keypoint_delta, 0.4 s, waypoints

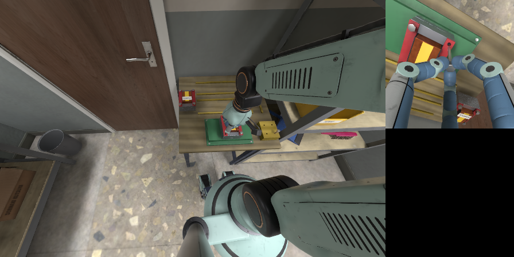R 154 483 233, 0 100 -1, -100 0 -1, 6, tips 0 -10 146, 10 6 146, -10 6 146. Base. Camera 1492, 0 91 42, 100 0 0

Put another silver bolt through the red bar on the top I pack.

R503512499501500502490499502t500520488i476486482m524486482 B500500500
